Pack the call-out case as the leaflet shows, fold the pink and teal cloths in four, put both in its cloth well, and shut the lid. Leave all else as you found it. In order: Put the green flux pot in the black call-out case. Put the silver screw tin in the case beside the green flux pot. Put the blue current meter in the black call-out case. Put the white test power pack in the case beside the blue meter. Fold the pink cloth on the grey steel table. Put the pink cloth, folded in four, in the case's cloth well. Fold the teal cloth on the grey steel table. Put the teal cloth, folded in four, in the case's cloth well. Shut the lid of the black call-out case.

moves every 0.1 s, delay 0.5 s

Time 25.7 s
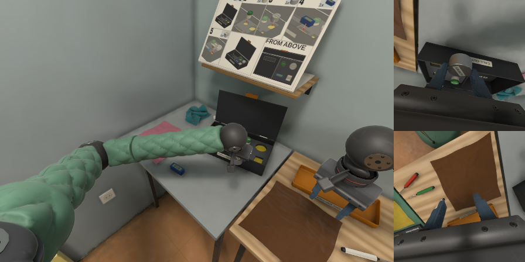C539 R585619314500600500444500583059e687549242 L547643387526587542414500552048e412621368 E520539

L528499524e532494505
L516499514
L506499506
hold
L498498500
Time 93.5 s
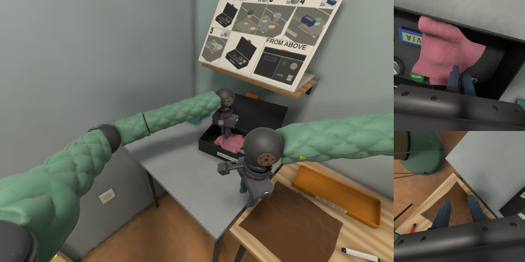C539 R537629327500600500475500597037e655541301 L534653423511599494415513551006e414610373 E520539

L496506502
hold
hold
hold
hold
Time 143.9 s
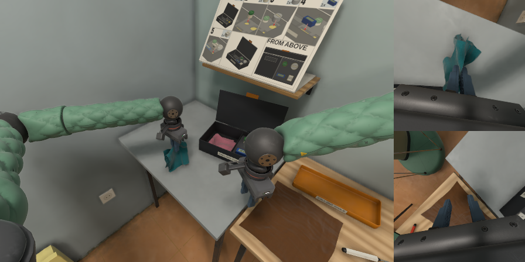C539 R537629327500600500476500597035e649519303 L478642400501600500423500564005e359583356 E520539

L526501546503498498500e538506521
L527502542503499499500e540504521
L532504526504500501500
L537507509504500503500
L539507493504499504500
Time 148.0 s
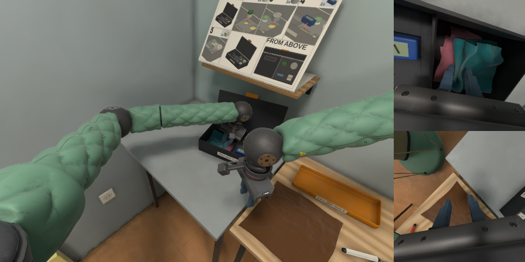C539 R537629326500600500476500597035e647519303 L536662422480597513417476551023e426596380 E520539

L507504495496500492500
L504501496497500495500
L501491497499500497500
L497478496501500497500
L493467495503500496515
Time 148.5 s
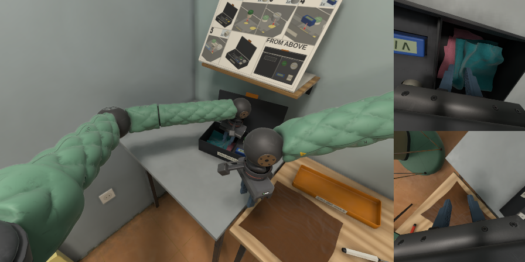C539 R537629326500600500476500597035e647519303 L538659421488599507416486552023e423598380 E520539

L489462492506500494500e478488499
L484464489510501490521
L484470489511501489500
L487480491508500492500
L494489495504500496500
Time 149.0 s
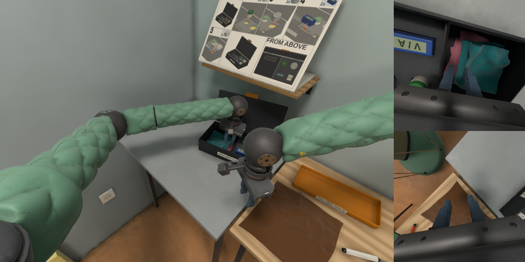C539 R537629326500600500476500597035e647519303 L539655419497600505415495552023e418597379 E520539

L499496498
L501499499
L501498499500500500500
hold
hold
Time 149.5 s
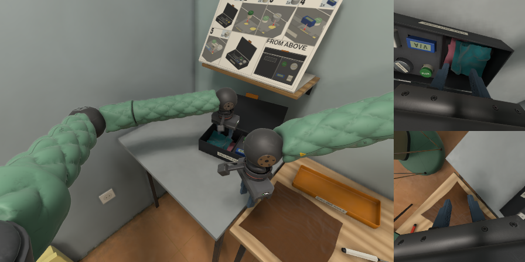C539 R537629327500600500476500597035e648519303 L532641416511597519415500552044e404594376 E520539

hold
L500499498
hold
hold
L501497499501500499503
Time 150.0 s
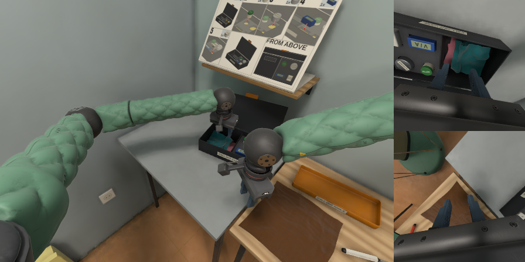C539 R537629326500600500476500597035e647519303 L532640415513597520415500552044e402594376 E520539

L504493502504500498500
L508487505508500496510
L517477510514500492500
L524467515520500488508
L529460518524500485500e504499502
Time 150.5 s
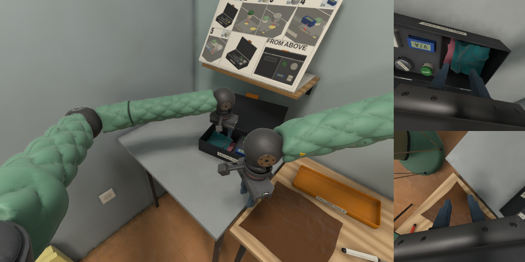C539 R537629327500600500476500597035e647519303 L532640415513597520415500552044e401594376 E520539

L529458519526500484508
L530456519527500484500
L530455518527500484507
L528457518526500484500
L525461515524500486503e514513500
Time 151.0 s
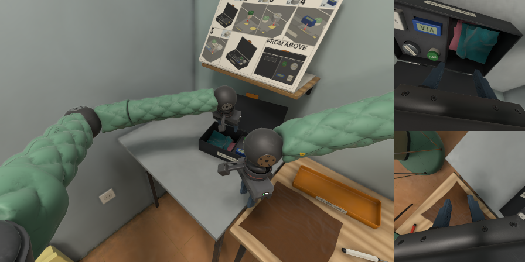C539 R537629327500600500476500597035e647519303 L540629421526587542415500552062e402593376 E520539

L519469510518500489500
L512479505512500493500
L505490502
L502497500502500499500
hold
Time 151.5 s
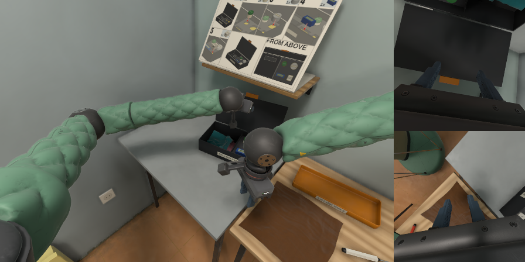C539 R537629327500600500476500597035e647519303 L555607431546548575415500552080e406597376 E520539

L500499498
L501498499
L503500503
L506502508500500500497
L509504512
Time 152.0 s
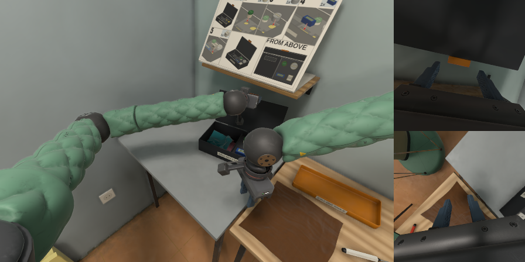C539 R537629327500600500476500597035e647519303 L559600434550532581415500552080e408600376 E520539

L510505515
L508505514e514502503
L507503510e512500503
L504500504
hold
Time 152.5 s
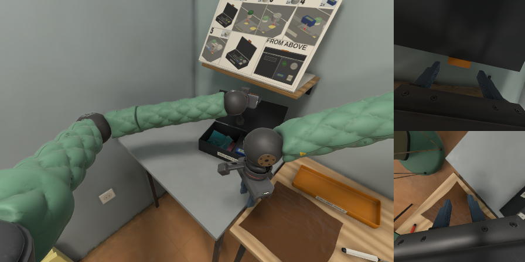C539 R537629327500600500476500597035e647519303 L561601436550532581415500553080e410600376 E520539

hold
L500498499500499500497
hold
hold
L500499499501500500497
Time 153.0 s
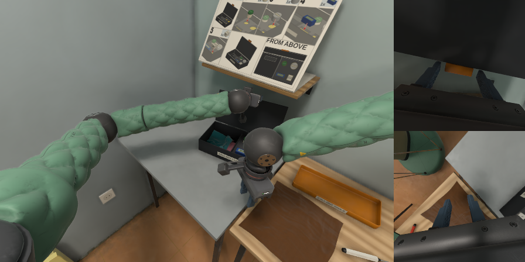C539 R537629326500600500476500597035e647519303 L564604442550532581415500552077e413600377 E520539

hold
L500498498500500500497
hold
L501498498500500500497
hold
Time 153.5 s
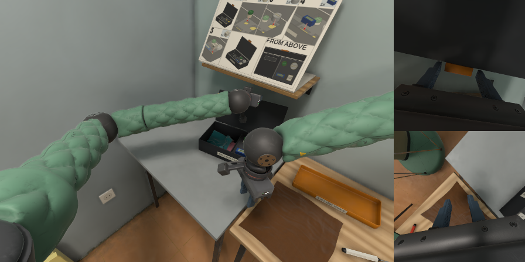C539 R537629327500600500476500597035e647519303 L564604442549532581414500552074e413600377 E520539

L500499499500500500497
hold
L500498499500500500497
hold
L500498499500500500497
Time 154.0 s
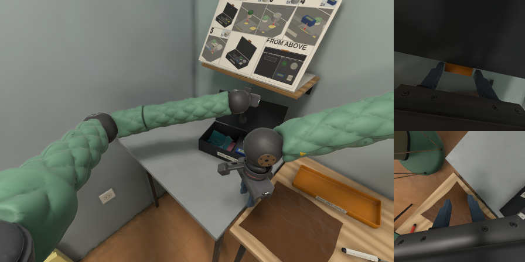C539 R537629327500600500476500597035e647519303 L564604442549532581414500552065e413601377 E520539

hold
L500498499500500500497
hold
hold
hold
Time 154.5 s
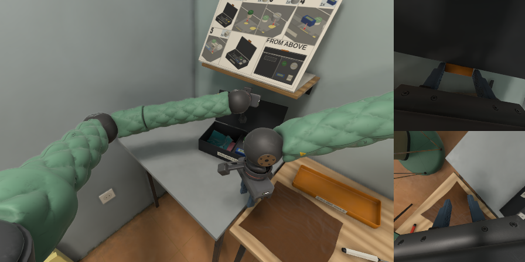C539 R537629327500600500476500597035e647519303 L564604442549532581415500552058e413601377 E520539

hold
L496498493
L492497486
L486498476498500501500e489500497
L481500469497499502500e484499496
L479504465497499502500e483500495
L479508463496500502500
L479512464496500502500
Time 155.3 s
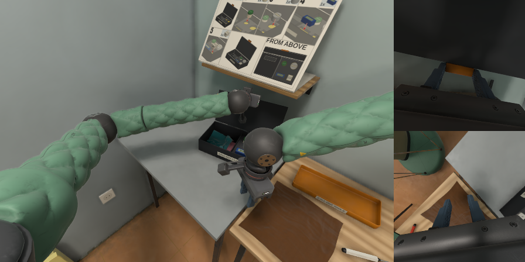C539 R537629326500600500476500597035e647519303 L563603440550532581415500552058e413601376 E520539

L480516465496500502500
L480521466496500502500e483508490
L482524468496500503500e485508491
L483528470497499503500e487511490
L485532473497499502500e488513489
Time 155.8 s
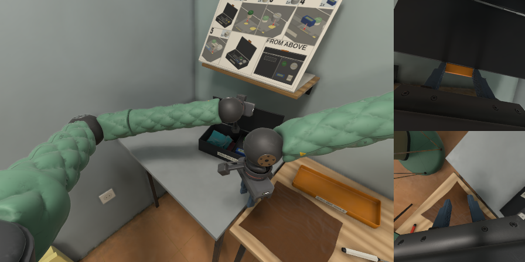C539 R537629327500600500476500597035e647519303 L552606422548538579415500552058e401601373 E520539

L487534477496500502500
L489536480496500503500
L491534484497500502500
L494530488498500502500
L496526492498499502500e499509495
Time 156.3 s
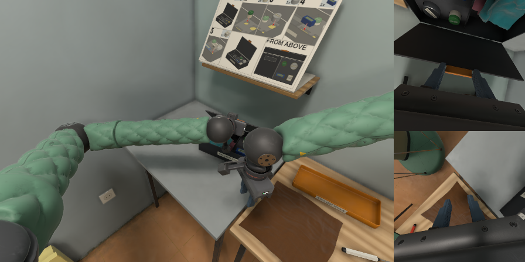C539 R537629327500600500476500597035e648519303 L542620405547544577414500552058e391606367 E520539

L497524494497499501500e500507496
L499523496498500501500e500508496
L499524497498500501500e501509496
L500520498
L500516499499500501500
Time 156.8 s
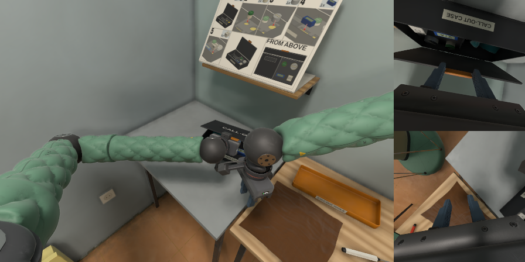C539 R537629327500600500476500597035e648519303 L537636397545549574415500552058e387613362 E520539

L501509499
L501502500
hold
hold
L501498500500500500514
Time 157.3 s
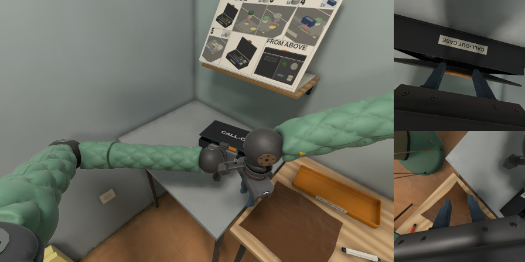C539 R537629327500600500476500597035e648519303 L536647395545552573415500552058e386616359 E520539

hold
hold
L502499500
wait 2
L500494498
L498487496
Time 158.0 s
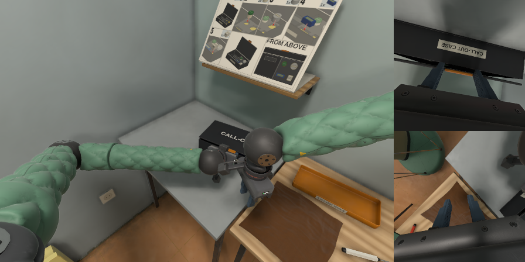C539 R537629327500600500476500597035e648519303 L535648395544553572415500552072e386617359 E520539

L499481497500500500485
L503476502498500501500e506488510
L508481510496500503468e513486514
L513496519493500504500e519489515
L512508518493500504500
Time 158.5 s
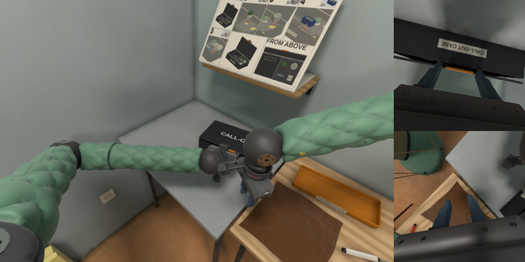C539 R537629327500600500476500597035e648519303 L535646395544553572415500552072e385616359 E520539

L507514509
L502514501
L499512498
L499509498
L500511498
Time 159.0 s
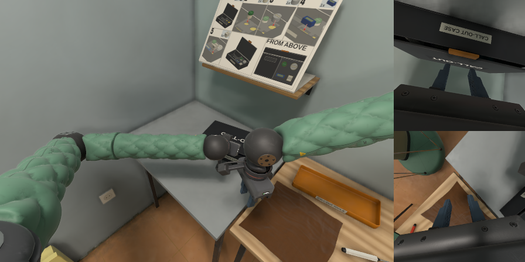C539 R537629327500600500476500597035e648519303 L539642402541561568415500552040e391611365 E520539

L501511499
hold
hold
hold
R500499499500500500540 L500501499
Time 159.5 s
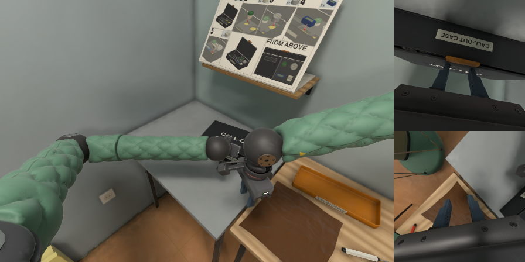C539 R537629327500600500476500597035e648519304 L540647402541561568415500552040e391614364 E520539

R500499499500500500540 L500493499e503494505
R500498499500500500540 L498479497e501488507
R501497498500500500532 L493467491498500501517e496484506
L481470480496500503500e487483501
L471478469494500504532e479484497
L465484465493500504500e474485493
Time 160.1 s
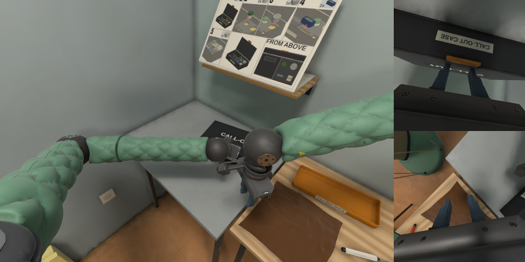C539 R537629327500600500476500597047e648519304 L540647402541561568415500552040e391613364 E520539

L465488465493500504518e474485492
L466489467493500504500
R501500499 L469491469493500504505
L476493475495500504500
L485495484497500502500
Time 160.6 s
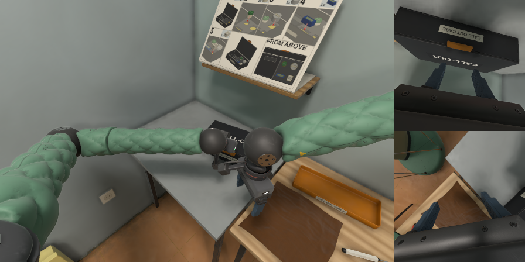C539 R537628327500600500476500597090e647519303 L530635393539567563415500552072e382604363 E520539

L494497492498500501500
hold
hold
hold
hold
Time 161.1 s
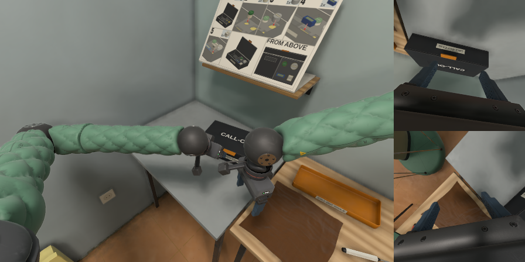C539 R537629327500600500476500597090e648519303 L514630378534576556415500552090e371598359 E520539

hold
R499499498 L501499499
hold
hold
hold
hold
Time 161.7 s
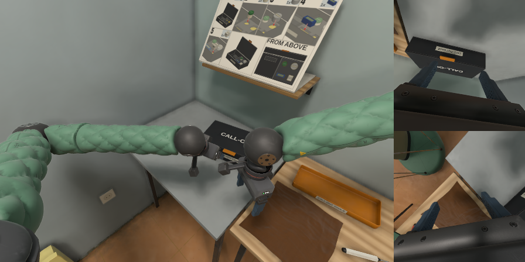C539 R537629327500600500476500597090e648519303 L513630377534577555415500552090e370598359 E520539

hold
hold
hold
hold
hold
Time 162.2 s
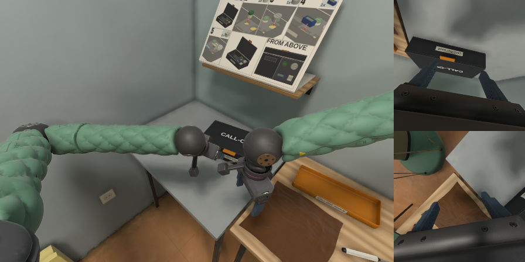C539 R537629327500600500476500597090e648519303 L513630377534577555415500552090e370598359 E520539

hold
hold
hold
hold
hold
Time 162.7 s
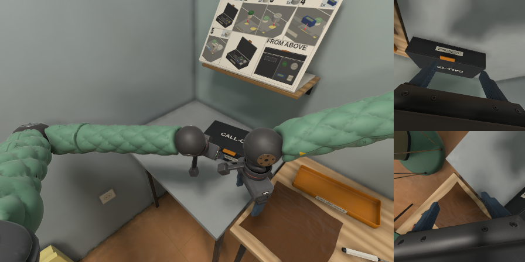C539 R537629327500600500476500597090e648519303 L513630377534577555415500552090e370598359 E520539

done
